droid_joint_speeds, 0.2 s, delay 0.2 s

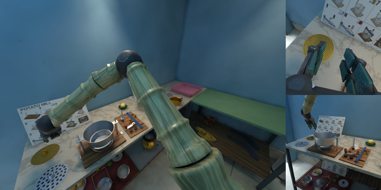R joints 123 2 51 99 72 35 88, 797 234 170, 57 31 -76, 43 -90 -5, 44. Torso joints 574. Camera 129 -47 673, 77 -46 -45, -51 -86 0

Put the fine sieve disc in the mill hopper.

[-0.31, -0.30, 0.00, -0.53, 0.34, -0.03, -0.62, 0.61, 0.001]
